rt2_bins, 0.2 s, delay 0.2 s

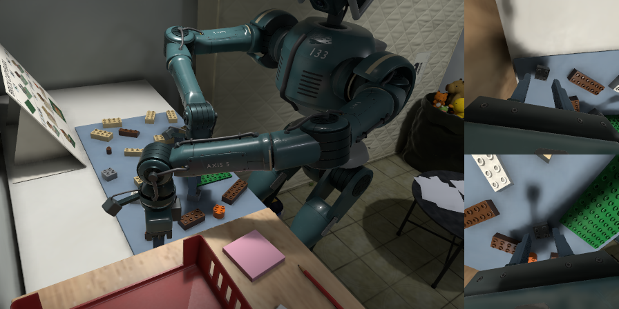R 433 26 54, 0 0 -100, -66 -75 0, 44. L 606 197 77, 0 0 -100, -31 -95 0, 43. Base. Camera 795 682 659, -49 -68 -55, -85 52 11

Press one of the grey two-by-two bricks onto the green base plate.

0 128 128 128 128 128 128 154 128 128 125 128 128 128 154 128 128 128
